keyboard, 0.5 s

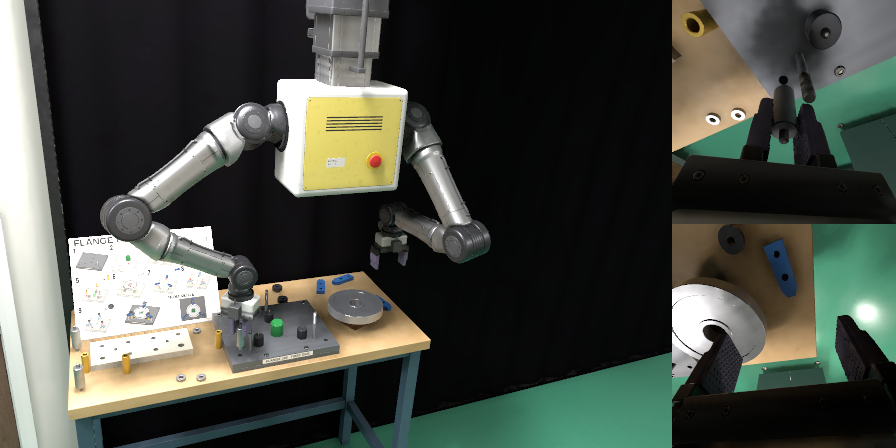R 229 783 1676, 0 100 0, 92 0 40, 94. L -206 841 1310, 0 100 0, 96 0 -28, 23. Base. Camera 945, 2 37 93, 100 -7 0

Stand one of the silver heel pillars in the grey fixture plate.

L> a1 f21 x23
